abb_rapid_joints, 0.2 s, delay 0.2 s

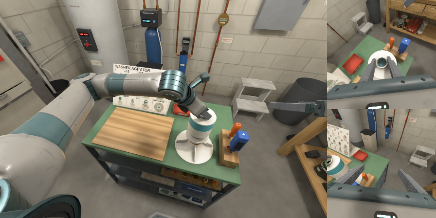R joints 28 51 3 125 -113 87 15, 611 -364 346, 69 36 -63, 37 -92 -11, 128. L joints 75 26 -75 127 -126 78 49, 555 -59 284, 42 -49 -76, -76 -65 0, 42. Torso joints 817. Base. Camera 135 18 704, 68 17 -72, 24 -97 0
T_ROB_R: MoveAbsJ [27.9,50.7,3.3,125.2,-112.5,87.2,15.2], vmax, fine, tool0;
T_ROB_R: g_MoveTo 128.0;
T_ROB_L: MoveAbsJ [75.3,25.8,-74.8,127.3,-126.2,77.6,48.9], vmax, fine, tool0;
T_ROB_L: g_MoveTo 42.4;
Set_torso [817.2];
Set_base [0.0,0.0,0.0];

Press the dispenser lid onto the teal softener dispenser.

T_ROB_R: MoveAbsJ [27.9,50.6,3.3,125.2,-112.6,87.1,15.1], vmax, fine, tool0;
T_ROB_L: MoveAbsJ [75.2,25.9,-74.8,127.2,-126.2,77.6,48.7], vmax, fine, tool0;
T_ROB_L: g_MoveTo 64.4;
Set_base [0.1,0.0,0.0];
